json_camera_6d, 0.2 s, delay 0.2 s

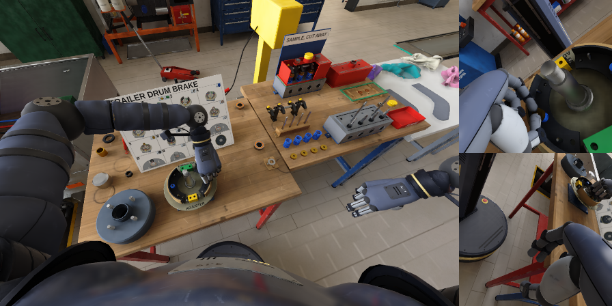R 395 170 505, 0 56 83, -99 9 -6, 36, tips 15 21 124, 24 72 126, 6 72 125, -10 40 66, -21 39 59. L -84 85 621, 0 56 83, -30 -79 53, 0, tips 17 -36 104, 19 -56 105, 6 -44 69, -10 -40 61, -21 -40 55. Base. Head 4 56. Camera 1499, 0 -56 -83
{"right": {"position": [0.395, 0.170, 0.505], "rotation": [0.108, 0.826, -0.553, -0.994, 0.091, -0.057], "gripper": 0.036, "thumb": [0.015, 0.021, 0.124], "index": [0.024, 0.072, 0.126], "middle": [0.006, 0.072, 0.125], "ring": [-0.010, 0.040, 0.066], "little": [-0.021, 0.039, 0.059]}, "left": {"position": [-0.084, 0.085, 0.621], "rotation": [-0.953, 0.252, -0.166, -0.302, -0.791, 0.533], "gripper": 0.000, "thumb": [0.017, -0.036, 0.104], "index": [0.019, -0.056, 0.105], "middle": [0.006, -0.044, 0.069], "ring": [-0.010, -0.040, 0.061], "little": [-0.021, -0.040, 0.055]}, "base": [0.000, 0.000, 0.000], "head": [0.072, 0.978]}

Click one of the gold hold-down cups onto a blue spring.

{"right": {"position": [0.395, 0.170, 0.505], "rotation": [0.108, 0.826, -0.553, -0.994, 0.092, -0.056], "gripper": 0.036, "thumb": [0.014, 0.021, 0.124], "index": [0.024, 0.072, 0.126], "middle": [0.006, 0.072, 0.125], "ring": [-0.010, 0.040, 0.066], "little": [-0.022, 0.039, 0.060]}, "left": {"position": [-0.085, 0.082, 0.617], "rotation": [-0.953, 0.252, -0.166, -0.302, -0.790, 0.534], "gripper": 0.014, "thumb": [0.017, -0.026, 0.107], "index": [0.018, -0.068, 0.108], "middle": [0.006, -0.043, 0.072], "ring": [-0.010, -0.040, 0.065], "little": [-0.021, -0.040, 0.059]}, "base": [0.000, 0.000, 0.000], "head": [0.072, 0.978]}
